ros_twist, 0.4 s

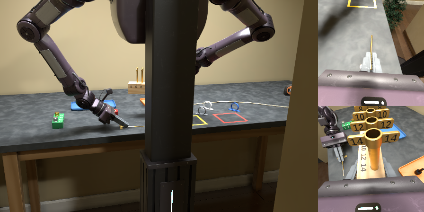R 434 -93 141, 29 80 -53, 94 -34 -1, 50. L 324 59 15, -9 -81 -59, -99 11 0, 4. Base. Camera -1028 300 543, 91 -27 -31, -27 -96 2

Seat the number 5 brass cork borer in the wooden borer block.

right_twist: {linear: {x: 0.000, y: 0.000, z: 0.000}, angular: {x: 0.00, y: 0.00, z: 0.00}}
right_gripper: {position: 0.040}
left_twist: {linear: {x: -0.003, y: 0.000, z: 0.014}, angular: {x: 0.00, y: 0.00, z: 0.00}}
left_gripper: {position: 0.000}
cmd_vel: {linear: {x: 0.000, y: 0.000}, angular: {z: 0.000}}
